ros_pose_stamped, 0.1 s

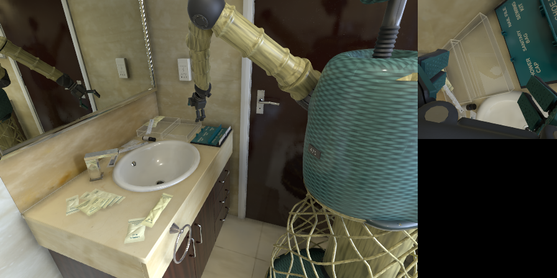R 495 -715 180, 14 -59 -79, -22 76 -61, 112. Base. Camera 633 553 634, -15 -88 -45, -98 18 -4
pose: {position: {x: 0.4953, y: -0.7153, z: 0.1800}, orientation: {x: -0.129, y: 0.938, z: -0.320, w: 0.032}}
gripper: {position: 0.1120}
base: {forward: 0.0000, left: 0.0000, turn_left: 0.000}

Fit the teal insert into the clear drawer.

pose: {position: {x: 0.4853, y: -0.7195, z: 0.1755}, orientation: {x: -0.206, y: 0.932, z: -0.299, w: 0.006}}
